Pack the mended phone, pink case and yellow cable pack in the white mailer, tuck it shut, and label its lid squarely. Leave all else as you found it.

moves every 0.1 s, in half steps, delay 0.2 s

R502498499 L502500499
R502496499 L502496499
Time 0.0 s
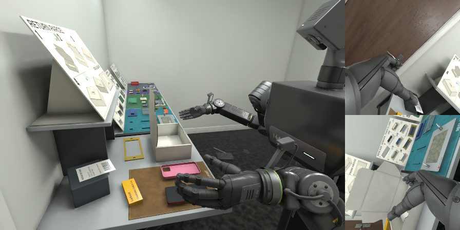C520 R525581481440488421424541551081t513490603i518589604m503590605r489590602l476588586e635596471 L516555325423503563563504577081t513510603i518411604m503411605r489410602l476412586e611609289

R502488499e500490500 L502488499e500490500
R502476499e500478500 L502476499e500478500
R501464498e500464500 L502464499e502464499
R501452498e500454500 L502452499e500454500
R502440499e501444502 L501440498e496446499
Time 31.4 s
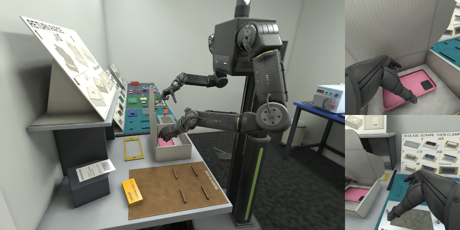C520 R496579520503574433400500495061t513489603i513589604m505537563r492534556l482533550e589552575 L499599447486582555597502522052t513505605i513416606m505464562r491466556l482467550e587550383

L539472361500494500500t500493501i500506501m500500498r500500498l500500499
L538488350498492499500t499500500i499500500m500500501r501500500l500500501
L536494348498492499500t500495501i500504501m500500499r500500499l500500499
L532498347498492499500t500503499i500498499m500500501r500500501l500500501
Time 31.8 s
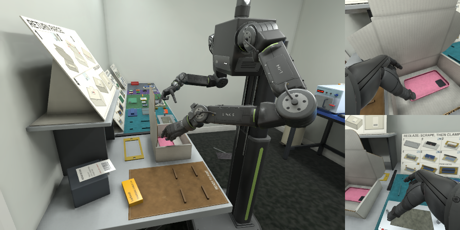C520 R496579520503574433400500495061t513489603i513589604m505537563r492534556l482533550e589552575 L505593426484582554597502526044t513499605i513421606m505464561r492466555l482467549e594534369

L524500348498492499500t500499500i500501500
L500508351496490499500t500495500i500505500m500500498r500499498l500500499
L472516360496488499500t500502499i500499499m500500501r500499500l500501500
L436524376496486499500i500497499m500500501r500500501
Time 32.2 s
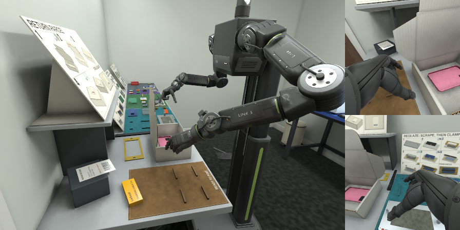C520 R497579520503574433400500495061t513489603i513589604m505537563r492534556l482533550e589552575 L509593402482583553595502530043t513499605i513422606m505464562r492466555l482467550e597518361

L406530392496484499500r500500501l500500501
L385534404494484498500t500502500
L375536416494484498500
L374538428494484498500
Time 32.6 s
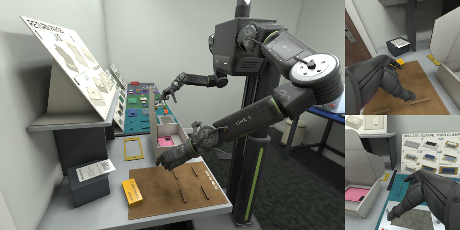C520 R496579520503574433400500496061t513489603i513589604m505537563r492534556l482533550e589552575 L496598383479584550593501538048t513502604i513420605m505464562r492466555l482467550e585516359

L378536440494486498500
L395530455492490500500
L413522469
L445512483494496500500
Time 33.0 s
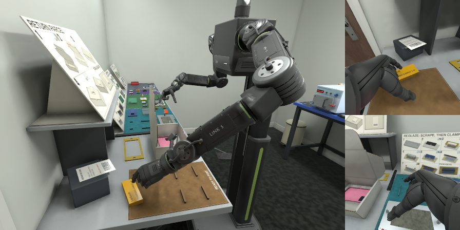C520 R496579520503575433400500496061t513489603i513589604m505537563r492534556l482533550e589552575 L478605373476584548589501545048t513502605i513420605m505464562r492466555l482467550e563518362

hold
hold
hold
hold
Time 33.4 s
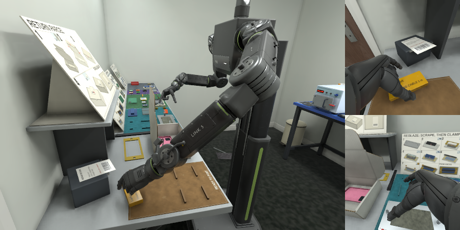C520 R496579520503574433400500496061t513489603i513589604m505537563r492534556l482533550e589552575 L471607370475586545589502546048t513502605i513420605m505464562r492466555l482467550e555518365

hold
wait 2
L503498503
hold
L503498503
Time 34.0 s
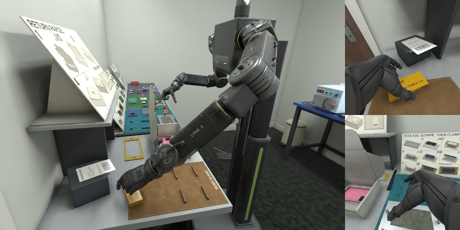C520 R496579520503574433400500495061t513489603i513589604m505537563r492534556l482533550e589552575 L470607370475586545589502546048t513502605i513420605m505464562r492466555l482467550e555518365

hold
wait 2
L501514502
L502530501
L502540501
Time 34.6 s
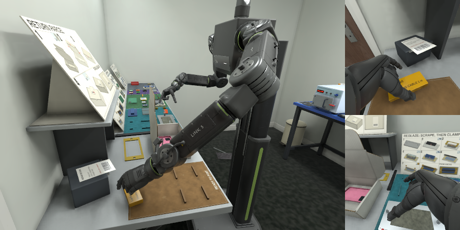C520 R496579520503574433400500495061t513489603i513589604m505537563r492534556l482533550e589552575 L471607371475586545589502546048t513502605i513420605m505464562r492466555l482467550e555519365

L502540501t500497500i500503500
L501528502t500495500i500505500
Li500505500
Lt500496500i500505500
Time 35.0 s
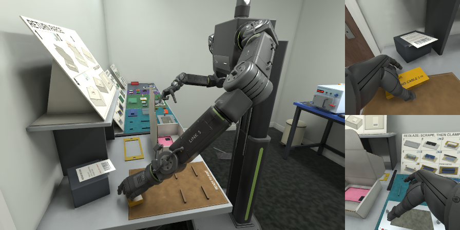C520 R496579520503574433400500496061t513489603i513589604m505537563r492534556l482533550e589552575 L471614371475586545589502546044t513499605i513422605m505464562r492466555l482467550e552523369

Lt500496500i500505500
Lt500496500i500505500
Lt500496500i500505500
Lt500497500i500505500
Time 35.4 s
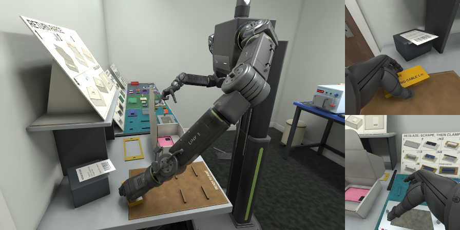C520 R496579520503574433400500495061t513489603i513589604m505537563r492534556l482533550e589552575 L471614371475586545589502546036t513494605i513429605m505464562r492466555l482467550e552523369

Lt500497500i500505500
Lt500497500i500505500
Lt500496500i500505500
Lt500496500i500505500
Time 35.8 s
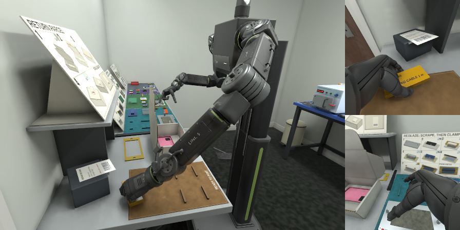C520 R496579520503574433400500495061t513489603i513589604m505537563r492534556l482533550e589552575 L471614371475586545589502546029t513491605i513434605m505464562r492466555l482467550e552523369

Lt500497500i500503500
Lt500493499i501507499m500500498r500500498l501500498
Lt500491499i501509498m500500497
Lt500490499i501510498r500500498
L502496501t501490499m500500497r500500498l501500498
L502486501i501509499r500500498
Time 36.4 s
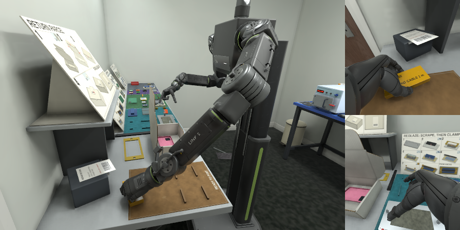C520 R496579520503574433400500495061t513489603i513589604m505537563r492534556l482533550e589552575 L471614371475586545589502546027t513490604i513436605m505464560r492466554l482467548e552523369

L502476501m500500497r500500498l500500498
L502460501
L503452503m500500497r500500498l500500498
L503460503
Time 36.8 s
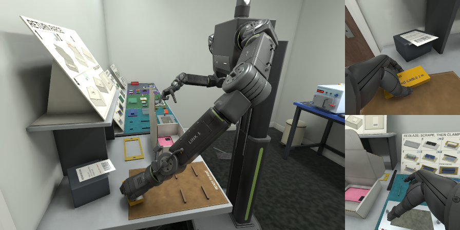C520 R496579520503574433400500495061t513489603i513589604m505537563r492534556l482533550e589552575 L471612371475586545589502546027t513489604i513436605m505464557r492466551l483467546e553521367

hold
Lm500499498r500500498l500499498
L501496502
hold
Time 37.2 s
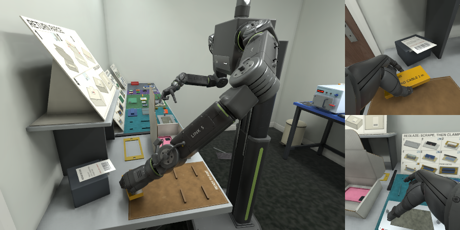C520 R496579520503574433400500495061t513489603i513589604m505537563r492534556l482533550e589552575 L471607371475586545589502546027t513489604i513436605m505464555r492466550l482467545e556519365

hold
L519490506500502500500r500499499l500499499
L540480512
L570466524500506500500
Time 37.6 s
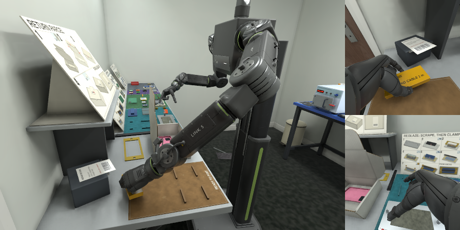C520 R496579520503574433400500495061t513489603i513589604m505537563r492534556l482533550e589552575 L471607371475586545589502546027t513489604i513436605m505463553r492466548l482466543e556518365

L594456535502508501500
L612450551502512501500r499499500
L620450564500514500500
L623452576499516502500
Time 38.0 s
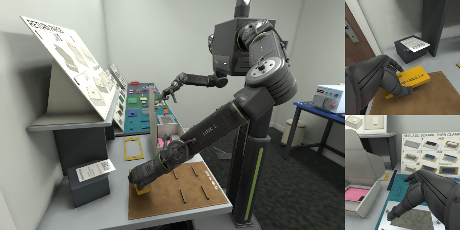C520 R496579520503574433400500495061t513489603i513589604m505537563r492534556l482533550e589552575 L482602374477586546590501544027t513489604i513436605m505463553r492465547l482465542e573518360

L620454585499516502500e606466489
L607458600499516502500e587476497
L585464618502516501500
L553474633502514501500
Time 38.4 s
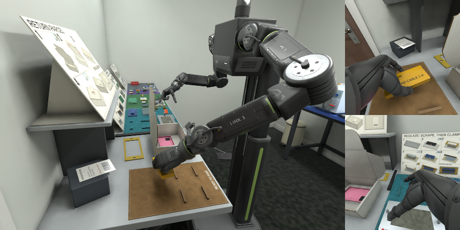C520 R496579520503574433400500495061t513489603i513589604m505537563r492534556l482533550e589552575 L501595386480586547593502537027t513489604i513436605m505463553r491464547l482465542e591514358

L520484644502512501500
L493490651502512501500
L478494652502510501500
L469496654500510500500
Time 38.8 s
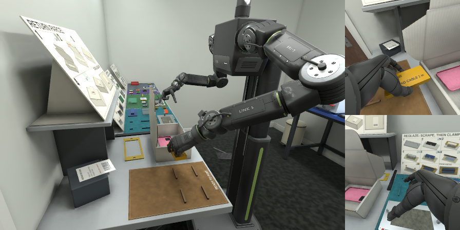C520 R497579520503574433400500495061t513489603i513589604m505537563r492534556l482533550e589552575 L509592407483586548595502530027t513489604i513436605m505463553r491464547l482465542e595521361

L468498653500510500500
L466504651500510500500e449606578
L467514641502508501500e447598584
L469542614502506501500e458582583
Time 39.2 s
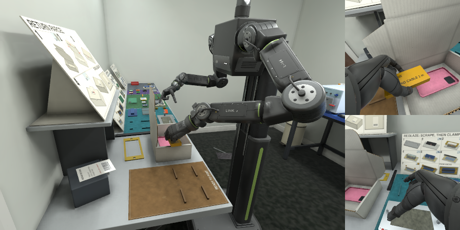C520 R496579520503574433400500496061t513489603i513589604m505537563r492534556l482533550e589552575 L504592431486586549597502525027t513489604i513436605m505463553r491464547l482465542e590539372

L475568582e470568577
L483580549500502500500
L490576526
L496564511
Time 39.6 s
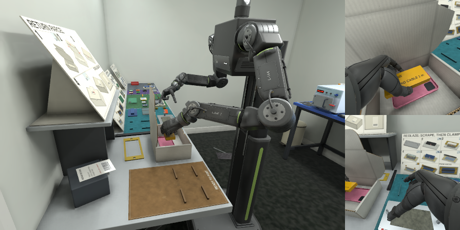C520 R496579520503574433400500496061t513489603i513589604m505537563r492534556l482533550e589552575 L498599449487586550598502522027t513489604i513436605m505463553r491464547l482465542e584551384

L501548504t501493500i500507499
L502532501t500498500i500503500
Lt500501500i500499500
Lt500501500
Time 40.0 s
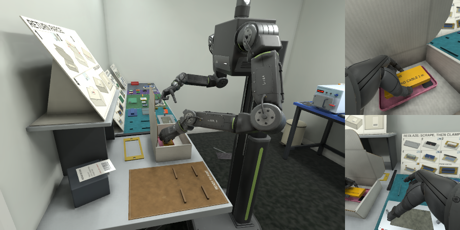C520 R496579520503574433400500496061t513489603i513589604m505537563r492534556l482533550e589552575 L497609451488586550598501522028t513490604i513436605m505463553r491464547l482465542e583554389

Lt500502500i500498500
Lt500502500i500498500
Lt500504500i500494500m500500501r500500501l500500501
Lt500502500m500501505r500501504l500501503
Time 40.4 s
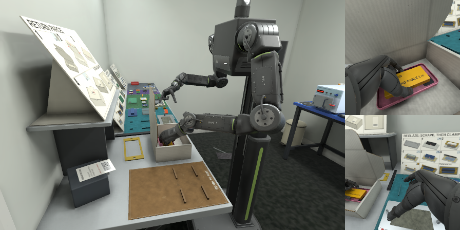C520 R496579520503574433400500495061t513489603i513589604m505537563r492534556l482533550e589552575 L497610451487586550598502522031t513492605i513434605m505463553r491464547l482465542e583554389

Lm500501506r500501503l500502505
Lt500499500m500501506r500501505l500501503
Lm500500504r500501504
Lm500500503r500501504l501500501
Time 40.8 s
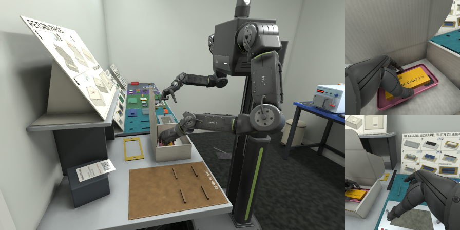C520 R496579520503574433400500495061t513489603i513589604m505537563r492534556l482533550e589552575 L497610451487586550598501522035t513494605i513429605m505464558r491465551l482467546e583554389

Lr500500502
Ll500500501
Lr500500501l500500501
Ll500500501
Ll500500501
Ll500500501
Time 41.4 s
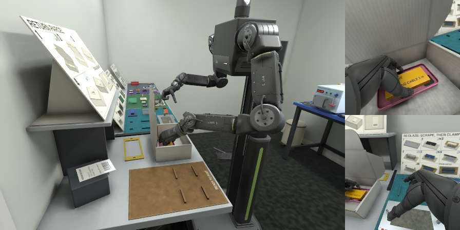C520 R496579520503574433400500495061t513489603i513589604m505537563r492534556l482533550e589552575 L497610451487586550598501522034t513493605i513429605m505464562r491466556l482467550e583554389

hold
Ll501500501
L501500498
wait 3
L502482499
L502462499
L502434501
L502412499t500497500i500503500
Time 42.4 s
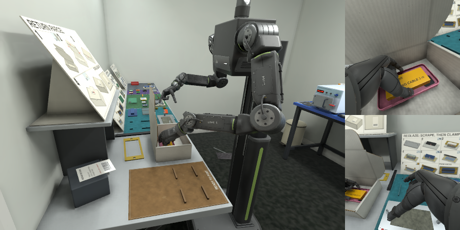C520 R496579520503574433400500495061t513489603i513589604m505537563r492534556l482533550e589552575 L497608450487586550598502522034t513493605i513429605m505464562r491466556l482467550e583554388

L504394493t500492500i500508500
L510388482t500498500i500502500e492458450
L522402456t500494500i501506500m500500499r500500498l500500499e504440432
L532420428t500497500i500504500m500500501r500500499l500500501
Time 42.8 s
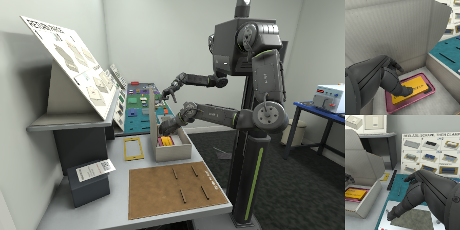C520 R496579520503574433400500495061t513489603i513589604m505537563r492534556l482533550e589552575 L498593449487586550597502522027t513488605i513434605m505464562r491466556l482467550e583550383

L542442410t500496500i500505500l500500501
L543454407t500496500i500503500m500500501r500500501
L539468420i500504499l500500499
L531476439t500499500i500501500l500501500
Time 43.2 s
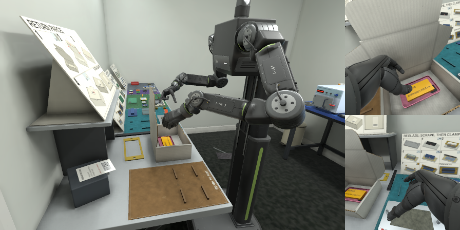C520 R496579520503574433400500495061t513489603i513589604m505537563r492534556l482533550e589552575 L503582437487586550597502522021t513484605i513438605m505464563r491466555l482467550e587536370

L520486462t500498500i500503500
L510492482t500499500i500499500
hold
Ll500499500
